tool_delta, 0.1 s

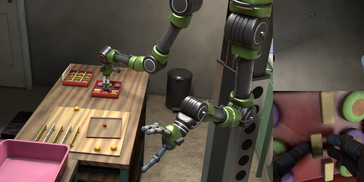R -150 997 2019, -1 98 -20, -7 -20 -98, 24, tips 0 -21 146, 12 20 146, -12 20 147. L 54 689 961, -74 0 -67, 0 100 0, 126, tips 0 75 145, 12 -74 147, -12 -74 147. Base. Camera 1023, 1 45 89, 100 -3 0

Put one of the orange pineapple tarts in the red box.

R499503497478500500501t500500500i500500500m500500500 L500500500i500500500m500500500 B500500500
